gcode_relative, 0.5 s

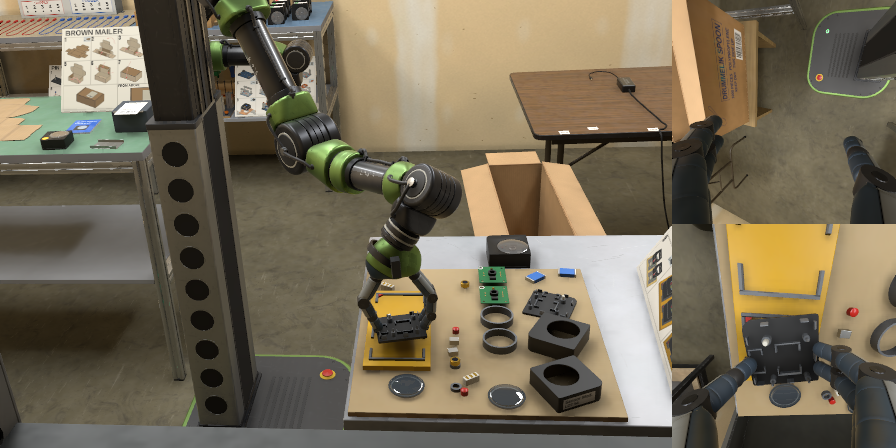R 425 -676 999, 7 -7 -99, 98 16 6, 61, tips 0 -38 145, 12 39 147, -12 39 147. L 137 219 982, 34 0 -94, -94 0 -34, 126, tips 0 75 145, 12 -74 147, -12 -74 147. Base. Camera 494 -1816 1762, -13 88 -45, 99 11 -6

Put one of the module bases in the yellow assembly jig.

T1 G91 G1 X-0.8 Y-3.6 Z-5.9 A2.3 B2.2 C-3.8 S46.0
T2 G91 G1 X0.3 Y-0.3 Z0.0
